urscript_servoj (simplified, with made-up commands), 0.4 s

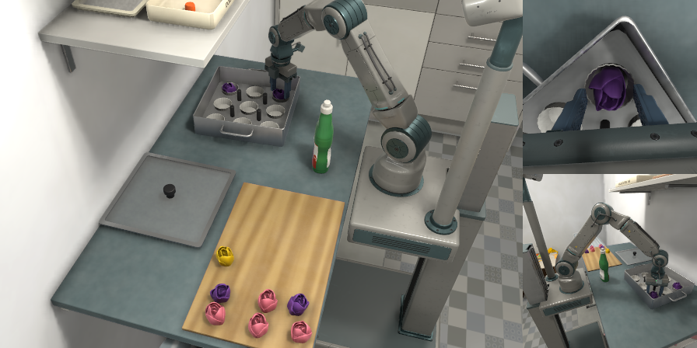R joints 21 34 -18 98 13 50 -104, 499 -296 1021, 0 0 -100, -86 51 0, 57. Torso joints 597. Base. Camera 157 1192 2118, 19 -68 -70, -96 -26 0
servoj([0.3610, 0.5987, -0.3170, 1.7057, 0.2320, 0.8696, -1.8147])
rq_move(124)
set_torso([0.597])
set_base([0.000, 0.000, 0.0000])

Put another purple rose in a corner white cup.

servoj([0.3531, 0.5591, -0.3243, 1.6926, 0.2139, 0.9197, -1.7996])
set_base([0.000, 0.000, -0.0001])
